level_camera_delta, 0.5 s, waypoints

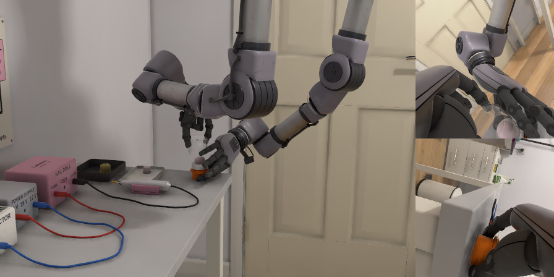R -25 439 1465, -90 42 -15, 15 -4 -99, 68, tips 20 36 125, 24 85 126, 5 153 102, -20 145 97, -43 116 92. L -29 350 1449, 0 100 0, -62 0 -78, 28, tips 13 -17 124, 23 -75 125, 5 -45 63, -12 -43 56, -28 -40 51. Base. Camera 455, 0 23 97, 100 0 0

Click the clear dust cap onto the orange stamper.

R500501499500500500485t503519494i498481498m500499501r500500500l500501499 L505521507500499500485t506472493i498527492m500500500r500500500l500499500
